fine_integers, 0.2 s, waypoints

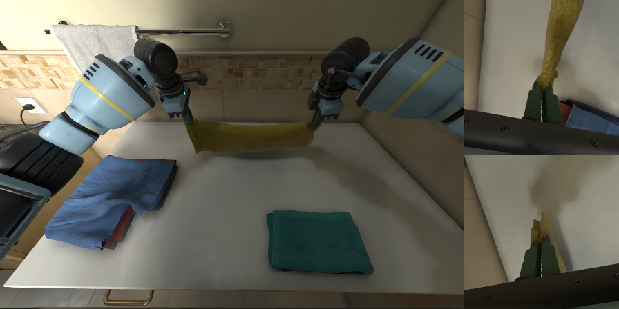R 662 -285 956, 25 -16 -95, -97 0 -26, 4. L 667 144 959, 25 -14 -96, -97 0 -26, 4. Base. Head 0 46. Camera 213 0 1258, 70 0 -72, 0 -100 0
66201,-28482,95646,-21201,21724,-4471,432,66726,14396,95927,-21191,21617,-4260,423,0,0,0,11,7977

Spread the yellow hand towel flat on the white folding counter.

66202,-28496,95663,-21192,21711,-4502,0,66723,14398,95937,-21180,21603,-4279,0,-13,2,0,7,7977
